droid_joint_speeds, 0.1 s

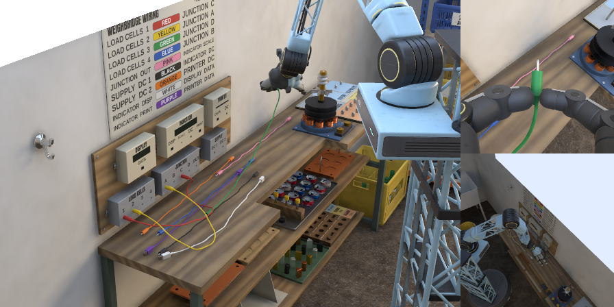R joints 67 49 12 123 30 -45 69, 378 -638 1110, 14 -75 -65, -97 -23 6, 5, tips 0 -16 159, 30 96 176, 0 12 161, -30 101 174. Torso joints 796. Base. Camera 536 1766 2041, 1 -89 -45, -100 -1 1

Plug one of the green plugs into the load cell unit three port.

[0.20, -0.16, 0.02, 0.08, -0.49, 0.05, 0.02, 1.00, 0.000, 0.000, 0.000, 0.000, 0.000, 0.000, 0.000, 0.000, 0.000, 0.000, 0.000, 0.000, 0.000, 0.000, 0.000, 0.00]
